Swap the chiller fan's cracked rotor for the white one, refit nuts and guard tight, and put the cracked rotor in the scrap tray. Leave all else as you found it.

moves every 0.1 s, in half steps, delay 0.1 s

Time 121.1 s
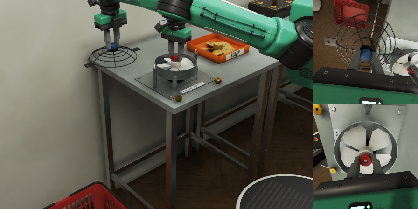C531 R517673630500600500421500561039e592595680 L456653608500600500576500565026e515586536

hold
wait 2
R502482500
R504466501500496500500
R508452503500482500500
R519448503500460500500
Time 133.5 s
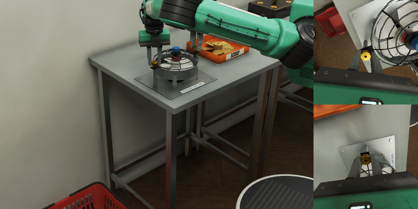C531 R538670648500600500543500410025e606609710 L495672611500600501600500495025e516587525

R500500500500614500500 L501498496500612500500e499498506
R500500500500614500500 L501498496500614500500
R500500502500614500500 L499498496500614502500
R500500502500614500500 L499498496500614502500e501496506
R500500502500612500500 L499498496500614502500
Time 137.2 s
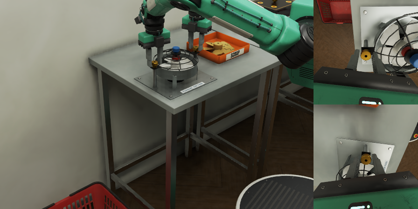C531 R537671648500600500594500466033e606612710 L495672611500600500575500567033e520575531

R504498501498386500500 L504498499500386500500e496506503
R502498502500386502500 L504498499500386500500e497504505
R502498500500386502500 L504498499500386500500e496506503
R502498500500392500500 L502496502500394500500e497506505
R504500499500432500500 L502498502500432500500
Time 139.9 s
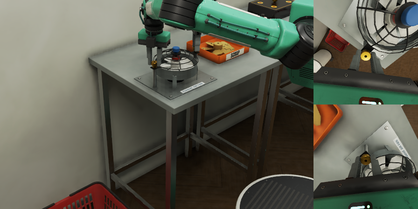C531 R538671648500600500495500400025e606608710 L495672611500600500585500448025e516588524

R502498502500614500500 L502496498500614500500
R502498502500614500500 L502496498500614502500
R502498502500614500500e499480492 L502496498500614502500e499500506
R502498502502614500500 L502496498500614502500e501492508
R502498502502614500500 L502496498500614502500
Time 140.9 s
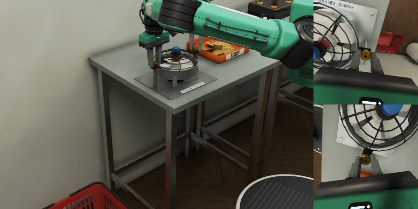C531 R538671648500600500413500549025e607599708 L495672611500600500415500447025e515590524

R502498502500504500509 L502496498500504500508
hold
hold
hold
hold
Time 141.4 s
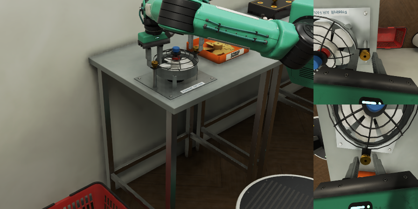C531 R537671648500600500416500554034e607599708 L495672611500600500413500451033e515590524

hold
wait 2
R502498500500454500500 L502498502500454500500
R502498500500408500500 L502498502500408500500
R504498501500388500500 L504498501500388500500e503488510
R504498501500386500500 L504496501500386500500
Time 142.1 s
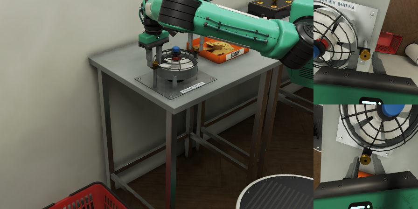C531 R537671648500600500401500514034e607602709 L495672611500600500441500419033e516588525

R504498499500386500500 L504498499498386500500
R502498500498386500500 L502496500498386500500
R502498502498386500500 L502498500500386500500
R502498500498386502500 L502498502500386500500e504484514
R504498499500386502500 L504498501498386500500
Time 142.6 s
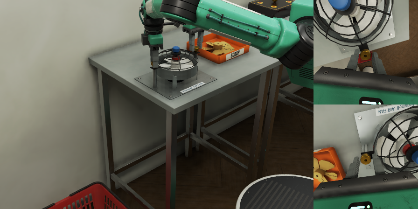C531 R537671648501600500439500421034e606607710 L495672611500600501541500409033e518582527

R504498499500386502500 L504498499498386500500
R502498500500386500500e498512500 L504496499498386500500
R502498500500386500500 L504498499500386500500
R502498500500386500500 L502498502500386500500
R504498499500386500500 L502498500498386500500e499496510
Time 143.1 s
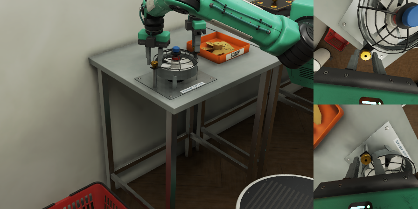C531 R537671648500600500537500407034e606610710 L495672611500600500599500489033e520575531

R504498501498386500500 L502496502498386500500
R502500500498386500500 L502498500500386500500e496508501
R502500500500386500500 L502496502500386500500e498504502
R502498500500386500500 L504498499500386500500e496506503
R504496499500384500500 L504496499498386500500e499500506
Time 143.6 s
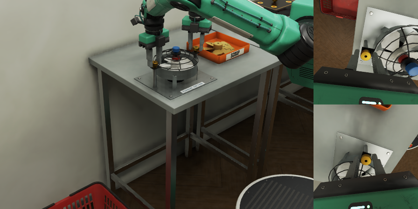C531 R537671648500600500599500486034e606613711 L495672611500600500559500581033e520575531

R504498501500386500500 L504498499498386500500e497504505
R504498501498386500500 L502498502500386500500e497502507
R502498500498394500500 L502498500500394500500e499502504
R502498500500432500500 L502498500500432500500
R502498500500474500500 L502498500500474502500
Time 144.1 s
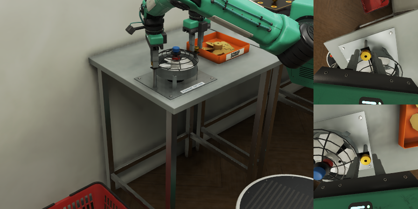C531 R538671648500600500566500575034e606615711 L495672611501600500465500594033e521575531

hold
R504498501500500502467 L504498501500500500467
hold
hold
L504498499
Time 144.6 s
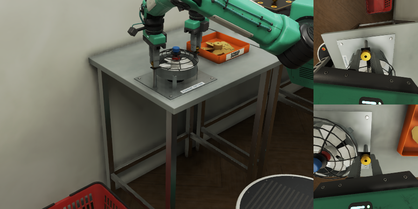C531 R538671648500600500562500578025e606615711 L495672611500600501460500592024e521575531

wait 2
R502498500500548500500 L504498499500548500500
R502498500500594500500 L504498499500594500500
R502498500500612500500e499488496 L504498499500614500500e482536486
R502498500500614500500 L504498499500614500500
R502498500500616500500 L504496499500614500500
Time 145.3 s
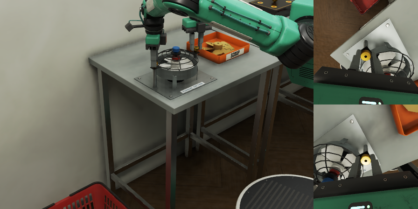C531 R538671648500600500599500516025e606613711 L495672611500600500533500594024e518580528

R502498500500616500500 L504496499500614500500
R502498500500614500500 L504496499500616500500
R502498500500614500500 L504496499500616500500
R502498500500614500500 L502496498502614500500e491530491
R502498500500616500500 L502496498502614500500
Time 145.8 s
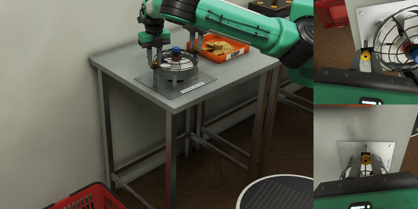C531 R538671648500600500563500422025e606611711 L495672611500600500598500519024e516586525

R502498500500616500500 L502496498500614500500e496506503
R502498500500614500500 L502496498500616500500
R502498500500614500500e499486496 L502496498500616500500
R502498500500614500500 L502496498500614500500e499500506
R502498500500614500500 L502496498500614500500e502490512
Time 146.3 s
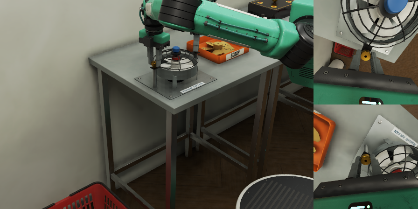C531 R538671648500600500464500407025e606607710 L495672611501600501565500424024e515588525

R502498502500614500500 L500496498500614502500
R502498502500614500500 L500496498500614502500
R502498502500614500500 L500496498500614502500e499498508
R502498502500614500500 L500496498500614502500
R502500502500616500500 L500496500500614502500
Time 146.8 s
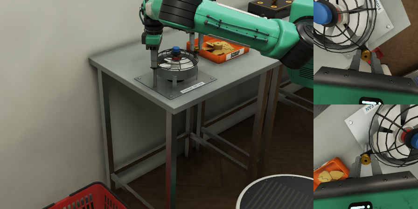C531 R538671648500600500401500484025e607603709 L495672611500600500467500406024e516588525

R502498502500616500500e499480492 L500496498502614502500
R502498502500606500500 L500496500502606500500
R502498502500568500500 L500496500500568500500
R502498502500526500510 L500496500500526500510
R502498502500504500509 L500496500500504500509
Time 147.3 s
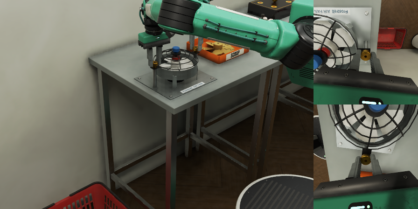C531 R537671648500600500416500554035e607599708 L495672611500600500413500451034e515591524

hold
hold
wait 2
R504500499500454500500 L504498499500454502500
R504500499500408500500 L504498499500408502500
R504498501500388500500 L504498501500388500500
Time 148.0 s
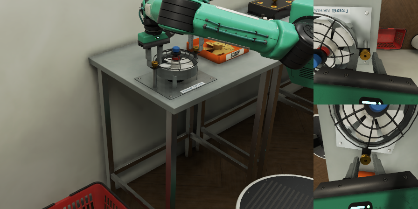C531 R538671648500600500406500534034e607601709 L495672611500600500426500433033e515589524

R502496502500386500500 L504496501500386500500
R502498500500384500500 L502498500500386500500
R502498500500386500500 L502498500500386500500e504486512
R502498500500386500500 L504498499498386500500
R502498500498386500500 L504498499498386500500
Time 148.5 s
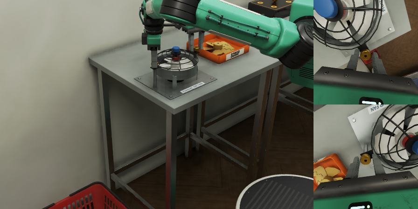C531 R538671648500600500423501436034e606606710 L495672611500600500521500402033e517584527

R504498501498386500500 L504496501500386500500
R504498501500386502500e498510500 L504498501500386500500
R504498499500386502500 L502498502500386500500
R504498499500386500500 L502498500498386500500
R502500500500386500500 L502496500498386500500
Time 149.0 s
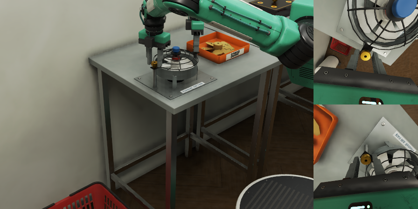C531 R538671648500600500517500402034e606609710 L495672611500600500595500469033e520577530

R502498500498386500500 L504498499500386500500e499498508
R502498500498386500500 L504498499500386500500
R502498500500386500500 L502498498500386500500e494508503
R504498499500386500500 L502496502498386500500e497504507
R502498502500386500500 L502500502500386500500e494512503
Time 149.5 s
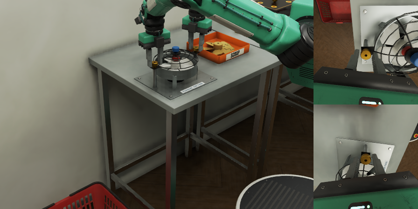C531 R538671648500600500594500466034e606613711 L495672611500600500575500567033e520575531

R502498502500386500500 L502498502500386500500e499502506
R504498501498386500500 L504498499500386500500e496506503
R504498499498386500500 L504496499498386500500e497502507
R502500500500394500500 L504498499498394500500e494510501
R502498500500432500500 L502496502500432502500
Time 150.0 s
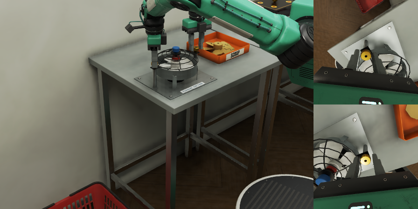C531 R538671648500600500577500564034e606615711 L495672611500600500480500598033e520576531

R502498500500474500500 L502498500500474500500
L502496500500496500500e496508501
R504498501500500502467 L504498501500500500467
hold
hold
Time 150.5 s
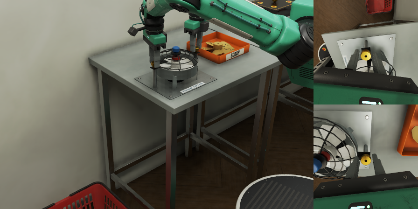C531 R538671648500600500562500578025e606615711 L495672611500600500460500592025e520577530

hold
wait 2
R502498500500548500500 L502498500500546500500
R502498500500594500500 L502498500500594500500
R502498500500612500500 L502498500500614500500
R502498500500612500500e500488498 L502498500502614500500
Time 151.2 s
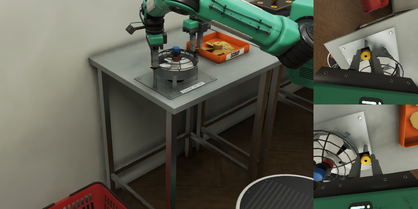C531 R538671648500600500589500545025e606615711 L495672611500600500503500600024e518580529

R504498499500614500500 L502498500502612500500
R502498500500614500500 L502498500502614500500
R502498500500614500500 L502498500502614500500
R502498500500614500500 L502498500502614500500e491528491
R502498500500614500500 L502498500502614500500
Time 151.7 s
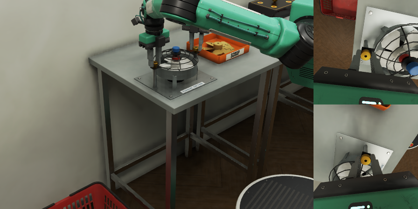C531 R538671648500600500584500445025e606612711 L495672611500600500588500548024e516586526

R502498500500614500500 L502498500502614500500e496510501
R502498500500614500500 L502498500500614500500
R502498500500616500500 L502498500500614500500
R502498500500616500500 L502498500500614500500e496506503
R502498500500614500500 L502498500500614500500e501490510
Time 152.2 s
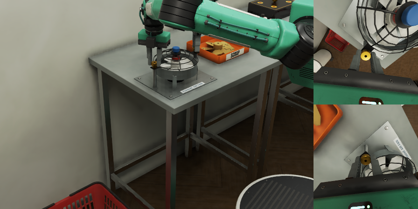C531 R538671648500600500494500400025e606609710 L495672611500600500585500448024e515588525

R502498502500614500500e499480494 L502498500500614500500
R502498502500614500500 L502498500500614500500e498504502
R502498500500614500500 L504498499500614500500e501494506
R502498502500614500500 L504498499502614500500
R502498502500614500500 L502498498502614500500
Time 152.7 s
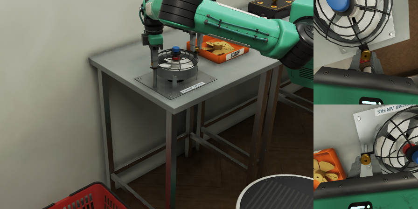C531 R538671648500600500411500455025e606604709 L495672611500600500498500400024e516587525

R502498502500614500500 L504498497502614500500e501498504
R502498502500616500500 L504498497502616500500
R502498502500608500500 L502496500500608500500
R502498500500570500500 L502496498500570500500
R502498500 L502498500500528502500
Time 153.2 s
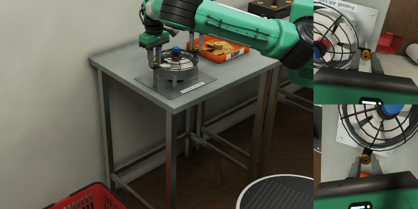C531 R538671648500600500413500549025e607600708 L495672611501600500416500446025e515589525

R502498500500508500500 L502498500500506502500
hold
hold
R502498500500502500510 L502498500500500500510
hold
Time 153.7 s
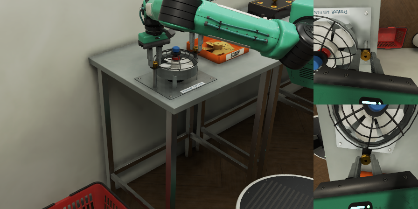C531 R538671648500600500415500553025e607600708 L495672611500600500413500451024e515589524

hold
R504498501
hold
hold
hold
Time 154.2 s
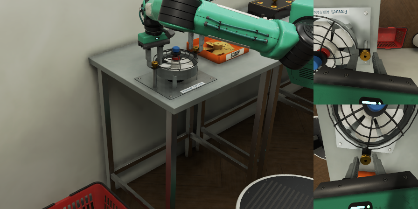C531 R538671648500600500415500553035e607600708 L495672611500600500413500451034e515589524

hold
L502498500500454500500
L502498500500408500500
L504496501498390500500
L504496501498396500500
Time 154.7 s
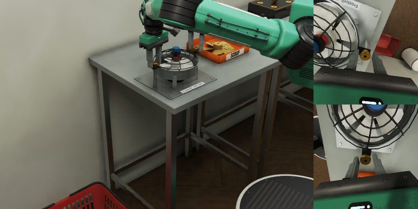C531 R538671648500600500415500553035e607600708 L495672611500600500450500414034e516586526

L502496502500432500500
L502498500500474500500
hold
L504498499500500500465
hold
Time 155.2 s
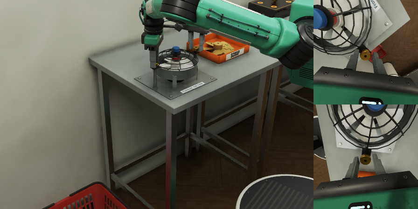C531 R538671648500600500415500553035e607600708 L495672611501600501478501403025e517584526

hold
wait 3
L502498500500546502500
L502498500500594502500
L504498499500614500500
L502498498500606500500
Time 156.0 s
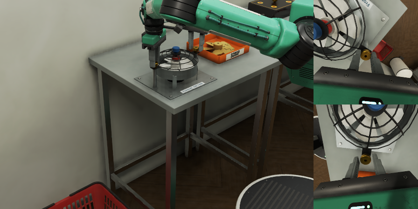C531 R538671648500600500415500553035e607600708 L495672611500600500439500420025e516586525

L502498500500570500500
hold
L502498500
hold
L502498500500502500510
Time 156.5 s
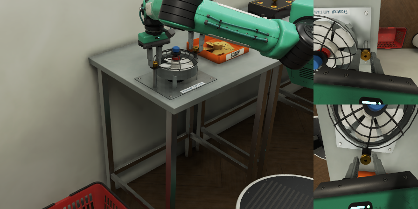C531 R538671648500600500415500553035e607600708 L495672611500600500413500450024e516588525

hold
hold
hold
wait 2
R502476500 L504476499
R504454499500500500536 L504452497500500502535
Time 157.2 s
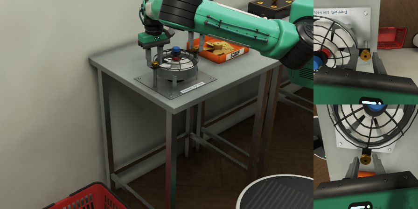C531 R538671648500600500415500553035e607599708 L495672611501600500413500451034e516587525

R512430500 L501428492
R525416502 L499416480
R543414504 L494414460
R561422505 L490422443
R572436508500498500500 L486436431
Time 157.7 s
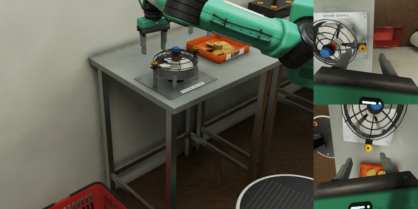C531 R544652649500600500416500554071e614588711 L494653605500600500413500451069e521582515

R574450507500496500500 L484450430
R561464505500494498500 L488464443500498500500e512514456
R545476506500494498500 L492474461e506512473
R525488502 L497486478498498500500
R510494503
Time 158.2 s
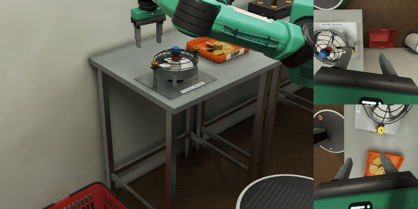C531 R559641650500600500413500550071e623583717 L490642590500600501413500450069e525584503

hold
hold
hold
hold
hold
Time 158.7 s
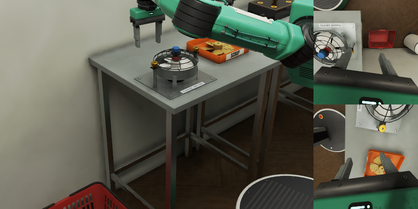C531 R559641650500600500413500550071e623583717 L490642590500600500413500450069e525584503

hold
hold
hold
hold
hold
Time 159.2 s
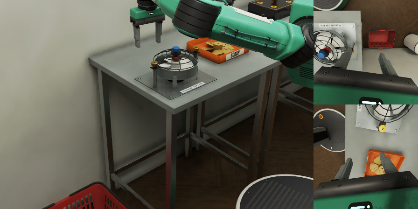C531 R559641650500600500413500550071e623583717 L490642590500600500413500450069e525584504

done
